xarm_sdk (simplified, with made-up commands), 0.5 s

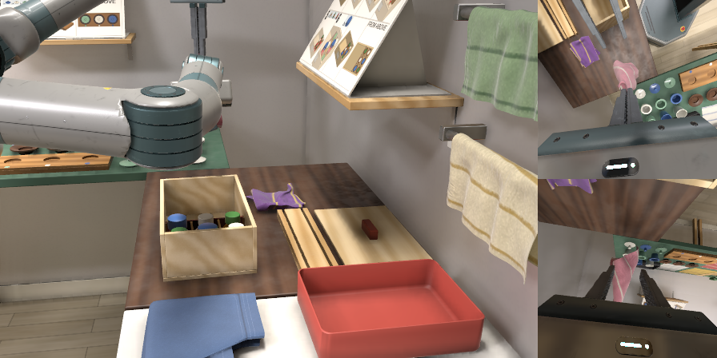R 557 153 223, 2 86 -50, -100 3 0, 59. L 572 292 350, 0 0 -100, -96 28 0, 2. Base. Camera 476 -1122 532, 18 92 -35, 98 -19 0
right.set_servo_cartesian([556.5, 153.2, 222.7, -179.5, 59.7, -91.0])
right.set_gripper_position(391)
left.set_servo_cartesian([572.4, 292.4, 350.4, 179.9, -0.1, -106.2])
left.set_gripper_position(16)
base.move(0.0, 0.0, 0.0)

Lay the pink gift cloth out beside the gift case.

right.set_servo_cartesian([549.9, 158.0, 220.2, -179.8, 59.6, -94.6])
right.set_gripper_position(371)
left.set_servo_cartesian([572.5, 292.3, 350.8, 180.2, 0.2, -68.5])
left.set_gripper_position(21)
